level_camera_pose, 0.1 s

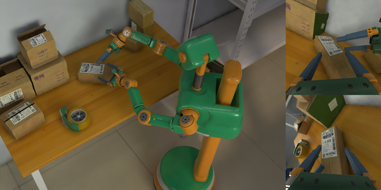R -203 1414 1390, -66 68 -31, 23 58 78, 80. L -178 1419 1307, -66 34 67, 53 -43 73, 80. Camera 1513, 2 78 63, 100 -3 0
R449854597434568469523558578080 L456855577434534567553457573080

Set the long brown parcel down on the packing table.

R449856595434568468522558578080 L456857579434534567552457574080
